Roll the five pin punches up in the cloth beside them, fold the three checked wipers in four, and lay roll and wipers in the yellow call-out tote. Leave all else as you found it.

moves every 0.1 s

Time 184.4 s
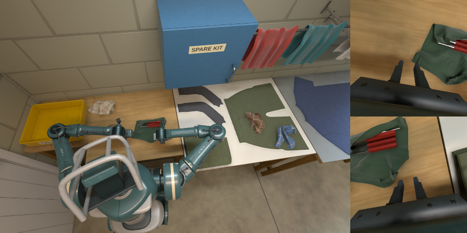C560 R483759350498597524600500509027e556693331 L420759354498597524600500509029e347699332

R530475504485500499500e522489473 L485475498485500498500
R528477504486500499500 L486477498486500498500
R516486502492500499500 L492486499492500499500
R505495501497500499500 L497495500497500500500
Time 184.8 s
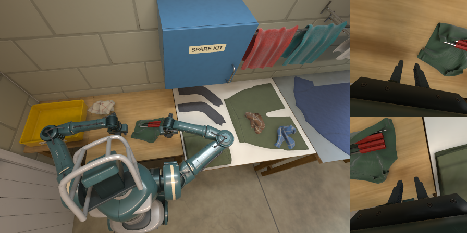C560 R492750351499600509600501509030e564690321 L415750353500600509600499509029e342696329

hold
R500501500
hold
hold
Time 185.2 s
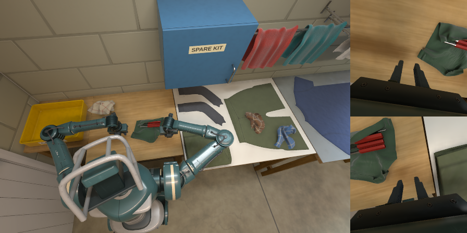C560 R492751351499600508600500509030e563689322 L415750353500600508600500509029e342696329

R495502515501500500500
R490505529
R488506536501500500500
R488505536502500500500
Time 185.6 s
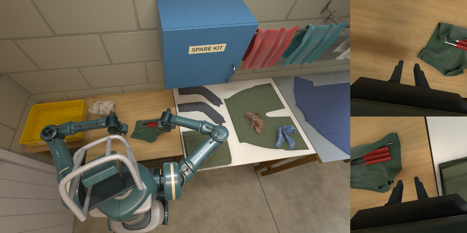C560 R489752362499600509600500509030e558690328 L415751353500600509600500509029e342696329

R488505535
R488506534502500501500e481500517
R488506535e481499516
R489505535502500500500
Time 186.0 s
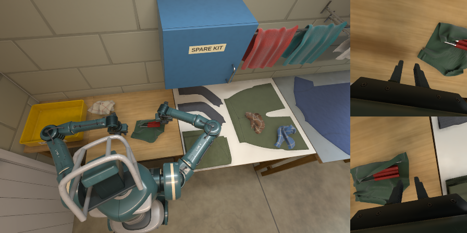C560 R483755379499599512600500509030e550690336 L415751353500600509600500509029e342696329

R488505535502500500500
R489505532
R494503519
R498501507
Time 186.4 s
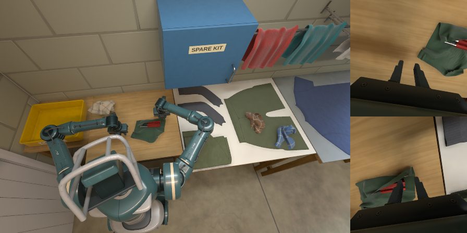C560 R480757390499599513600500509030e542691341 L415751353500600509600500509029e342696329

hold
hold
R493503492498500500496 L508509504498500500493
R485505485496500500493 L515518507497500500485
R482507482494500499500 L518522508496500500500e517507512
